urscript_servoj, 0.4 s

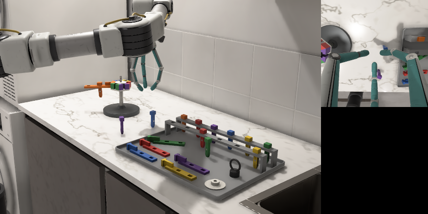R joints 101 39 -89 82 -86 98 -19, 586 -156 146, 2 -2 -100, -45 -89 1, 32, tips 0 -23 199, 19 11 200, -19 11 200. Torso joints 353. Base. Camera -357 -1445 588, 59 75 -31, 79 -62 0
servoj([1.7578, 0.6723, -1.5447, 1.4370, -1.5029, 1.7065, -0.3303])
rq_move(209)
set_thumb([0.000, -0.023, 0.199])
set_index([0.019, 0.011, 0.200])
set_middle([-0.019, 0.011, 0.200])
set_torso([0.353])
set_base([0.000, 0.000, 0.0000])

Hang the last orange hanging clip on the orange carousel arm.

servoj([1.7191, 0.8060, -1.5419, 1.3320, -1.5333, 1.6875, -0.9291])
set_thumb([0.000, -0.022, 0.200])
set_index([0.020, 0.011, 0.200])
